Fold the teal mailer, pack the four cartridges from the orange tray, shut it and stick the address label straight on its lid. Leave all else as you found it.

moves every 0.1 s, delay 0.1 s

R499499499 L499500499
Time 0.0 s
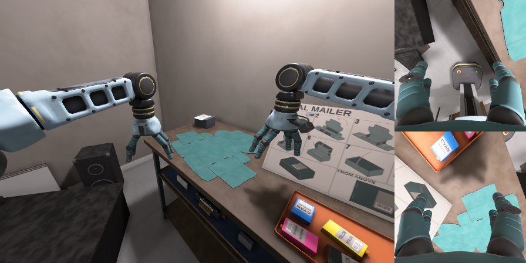C524 R562559340500600500401500490112t519434631i519566631m481566631r481434631e596522274 L460564343500600500600500510112t519566631i519434631m481434631r481566631e421524278 E494524

R500498499 L499498499
R500495499e499496501 L499495499e501497501
R500491499e499492501 L500491499e501492501
R499486499e499486501 L500486498e501487501
R499481499e499481501 L500481498e501482501
R499476499e499477501 L499476498e501477501
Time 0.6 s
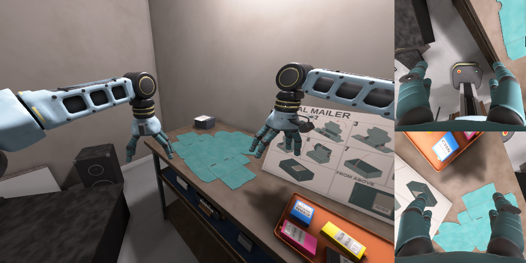C524 R562559340500600500401500490112t519434631i519566631m481566631r481434631e596522274 L460564342500600500600500510112t519566631i519434631m481434631r481566631e422524278 E494524

R499471499e499473501 L499471499e502474501
R499466498e498471502 L499466499e503472501
R500465498e497470502 L499465499e503471501
R500467499e498470501 L500467499e502471501
R500468499e498470501 L500468499e502471501
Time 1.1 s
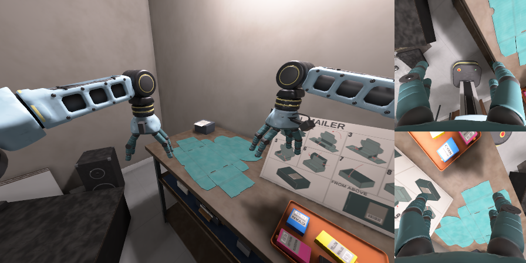C524 R562557340500600500400500490112t519434631i519566631m481566631r481434631e596523274 L460562342500600500600500510112t519566631i519434631m481434631r481566631e422525277 E494524

R499469499e498470502 L500470499e501471501
R499469499e499470501 L499470499e501471501
R499469498e499470501 L499470498e501471501
R499469498e499470501 L499469498e501471501
R499470498e499471501 L499470498e501471501
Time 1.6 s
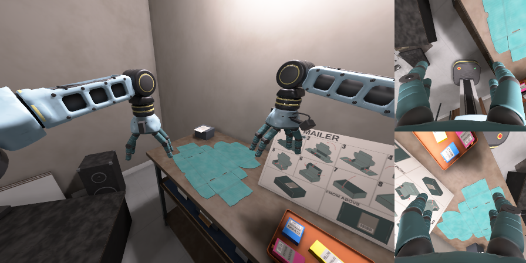C524 R562557340500600500400500490112t519434631i519566631m481566631r481434631e596522274 L460562342500600500600500510112t519566631i519434631m481434631r481566631e422524277 E494524

R499470499e499471502 L499470499e501472501
R500471499e499471502 L499471499e501472501
R500469499e498471502 L500470499e502472501
R500470499e498471501 L500471499e501472501
R499471499e499471501 L500471498e501472501
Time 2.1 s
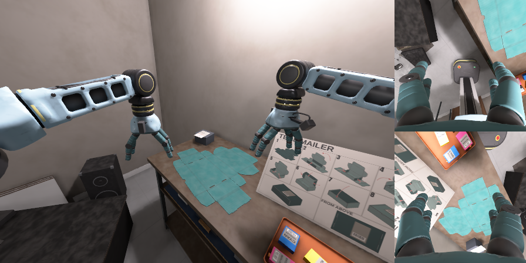C524 R562557340500600500400500490112t519434631i519566631m481566631r481434631e596522274 L460562342500600500600500510112t519566631i519434631m481434631r481566631e422524277 E494524

R499470498e499471501 L499470498e501472501
R499471498e499471501 L499471498e501472501
R499471498e499472501 L499472499e501473501
R499471499e499472502 L499471499e501473501
R499470499e498471502 L499470499e501472501
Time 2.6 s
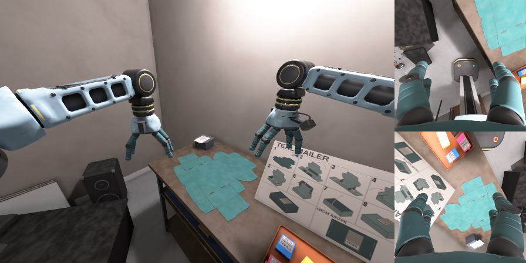C524 R562557340500600500400500490112t519434631i519566631m481566631r481434631e596522273 L460562342500600500600500510112t519566631i519434631m481434631r481566631e422524277 E494524

R499469499e498471502 L499470499e501471501
R499470499e499470501 L499470498e501471501
R499469498e499470501 L499469498e501471501
R500470498e499470501 L500470498e501471501
R500469498e499470501 L500469499e502471501
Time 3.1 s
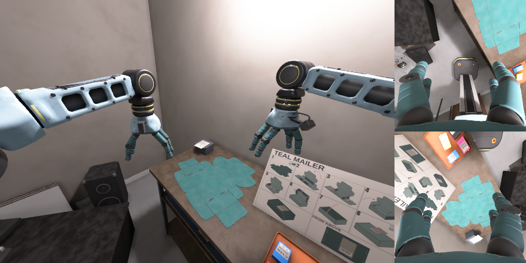C524 R562557340500600500400500490112t519434631i519566631m481566631r481434631e596523273 L460562342500600500600500510112t519566631i519434631m481434631r481566631e422524277 E494524

R500470499e499470502 L500471499e501471501
R499469499e498470502 L499470499e501471501
R499469499e498470502 L499470498e501471501
R499470498e498471502 L499470498e501472501
R499473498e499472501 L499473498e500473501
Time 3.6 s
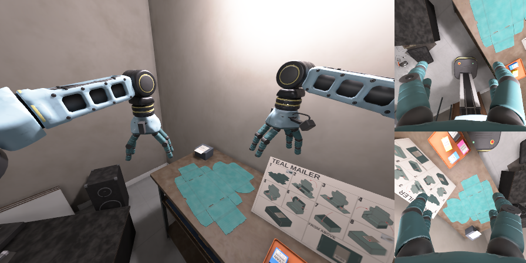C524 R562557340500600500400500490112t519434631i519566631m481566631r481434631e596523273 L460562342500600500600500510112t519566631i519434631m481434631r481566631e422524277 E494524

R499477498e501473501 L499477498e499474501
R499482499e500479501 L499483498e499480501
R499488499e500486502 L499488499e500487501
hold
hold
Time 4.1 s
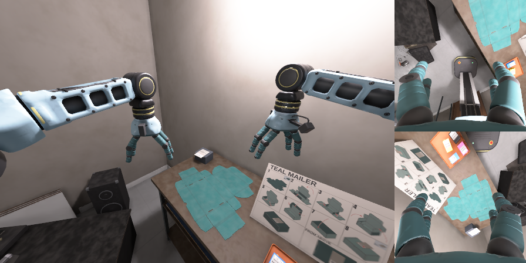C524 R562559340500600500400500490112t519434631i519566631m481566631r481434631e596522273 L460564342500600500600500510112t519566631i519434631m481434631r481566631e421524277 E494524

hold
hold
B500501499
B502505493
B505512484
B509521473
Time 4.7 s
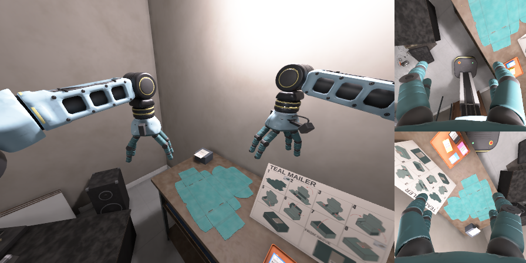C524 R562559340500600500400500490112t519434631i519566631m481566631r481434631e596522273 L460564342500600500600500510112t519566631i519434631m481434631r481566631e421524277 E494524

B513529462
B517536452
B520543443
B523548436
B526553429
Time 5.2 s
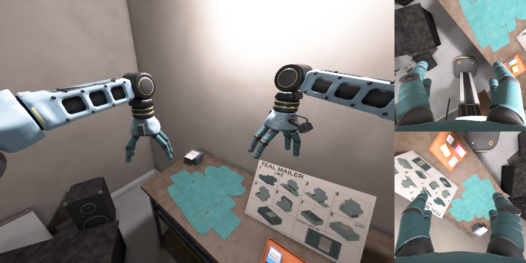C524 R561559340500600500401500490112t519434631i519566631m481566631r481434631e596522274 L459564343501600500600500510112t519566631i519434631m481434631r481566631e421524278 E494524

B528556424
B530559420
B531561417
B531563415
B531563415
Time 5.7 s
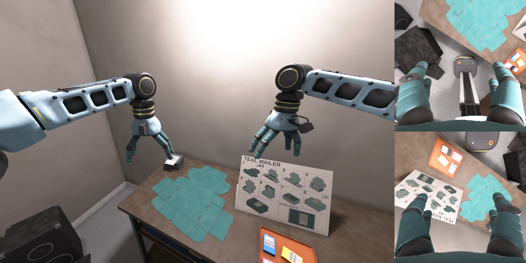C524 R562559340500600500401500490112t519434631i519566631m481566631r481434631e596522274 L460564343500600500600500510112t519566631i519434631m481434631r481566631e421524278 E494524

B531561417
B530559421
B528556425
B525552430
B522546437
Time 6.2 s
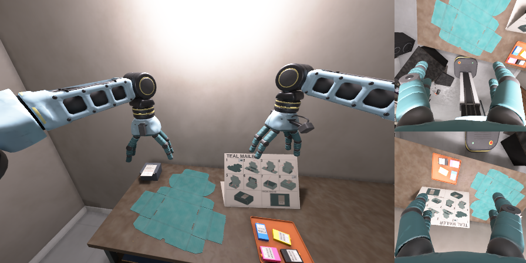C524 R562559340500600500400500490112t519434631i519566631m481566631r481434631e597522274 L460564343501600500600499510112t519566631i519434631m481434631r481566631e422524278 E494524

B519541445
B516534454
B513527464
B509519474
B505512485
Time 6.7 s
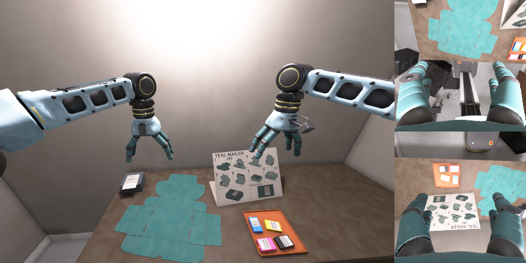C524 R562559340500600500400500490112t519434631i519566631m481566631r481434631e597522273 L460564342501600500600499510112t519566631i519434631m481434631r481566631e422524277 E494524

hold
hold
hold
hold
hold
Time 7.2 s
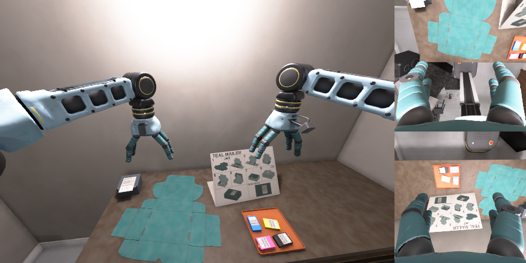C524 R562559339500600500400500490112t519434631i519566631m481566631r481434631e596522273 L460564342500600500600500510112t519566631i519434631m481434631r481566631e421524277 E494524

hold
hold
hold
hold
R500499498
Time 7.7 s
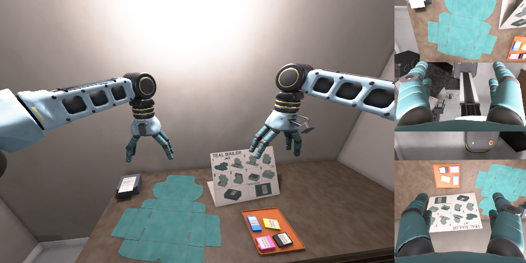C524 R562559340500600500400500490112t519434631i519566631m481566631r481434631e597522273 L460564342500600500600500510112t519566631i519434631m481434631r481566631e421524277 E494524

hold
hold
E500501
E504514
E512541
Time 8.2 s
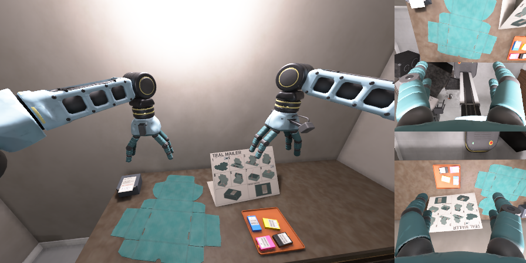C525 R562559340500600500400500490112t519434631i519566631m481566631r481434631e596522273 L460564342500600500600500510112t519566631i519434631m481434631r481566631e421524277 E494524

E522574
E530599
E532606
E527592
E518561
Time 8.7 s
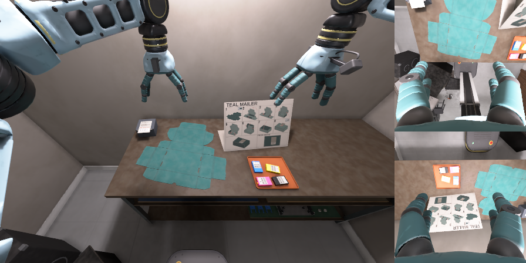C548 R575549334500600500400500502112t519434631i519566631m481566631r481434631e601512264 L474554349500600500600500497112t519566631i519434631m481434631r481566631e428514289 E501547

hold
hold
hold
hold
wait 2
R497513509506502498500 L493510511505503501500
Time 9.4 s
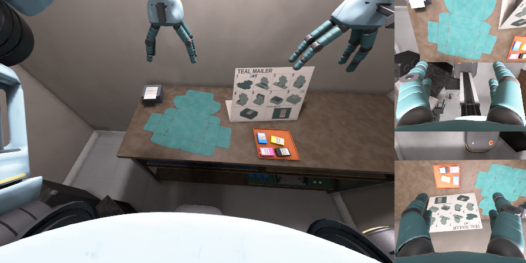C557 R580546333500600500400500507112t519434631i519566631m481566631r481434631e603509261 L480551352500600500600500493112t519566631i519434631m481434631r481566631e431511295 E504556

R495526520513504496500e507512504 L488521524511506503500
R491539531520505496500e513521506 L482532537516510504500
R486544538524505498500e515526507 L480537544519513505500
R480546541527504502500 L479540548521518505500
R473545542528503506500 L480542550522523505500
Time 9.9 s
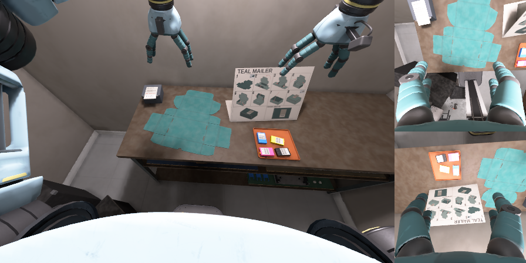C557 R578556341504599516401502512112t519434631i519566631m481566631r481434631e606514263 L476559362498599513599504485112t519566631i519434631m481434631r481566631e429514296 E504556

R465543540529502511500 L481545552523528505500
R459540539528500516500 L482546552524533505500e481525508
R453538537527499522500 L484546550524536506500e481527507
R449535535526498527500 L487545546524539507500e480529506
R446533533524498532500 L489543541524540508500e480531506
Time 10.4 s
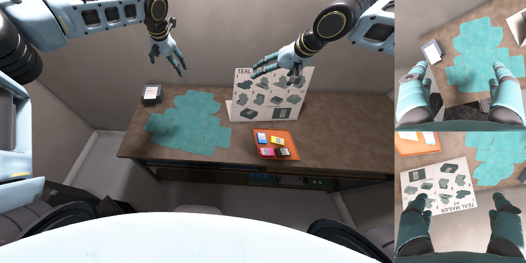C557 R566573358493587550402484513112t519434631i519566631m481566631r481434631e610523265 L469576383502591541587519454112t519566631i519434631m481434631r481566631e422522299 E504556

R445533532523498535500 L492541536524541508500e480534505
R446534532520499538500 L493538531525541509500e482533504
R447537531518499540500 L494536527526540510500
R447541529514499540500 L494532523528538512500
R448545525512500538500 L494530519529536513500
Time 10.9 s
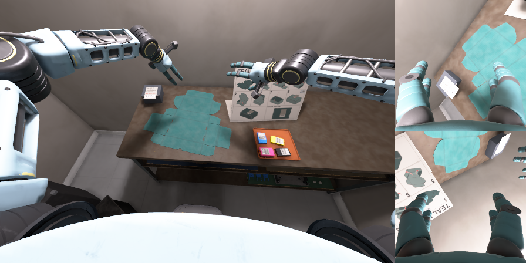C557 R545585373460557571419442501112t519434631i519566631m481566631r481434631e609535273 L467591399521575562550547427112t519566631i519434631m481434631r481566631e415534301 E504556

R448548521508503535500 L494526516531534514500
R451549518506507533500 L494523513532532515500
R455548515503515532500 L493519511534529517500
R463547513500523531500 L493515509536525518500
R483545509496531528500 L493512507537521519500
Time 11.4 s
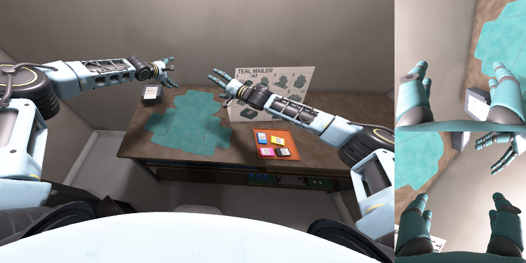C557 R522602382443526578453412495112t519434631i519566631m481566631r481434631e599575278 L465601406540553575506580440112t519566631i519434631m481434631r481566631e410546300 E504556

R505543506492537524500 L493510505537517520500
R527541500489541519500 L493508505538513522500
R541540494486541515500 L493506505539508523500
R547538488485538511500 L497508506534500521500
R547535485485533508500e445515471 L498513507526493518500
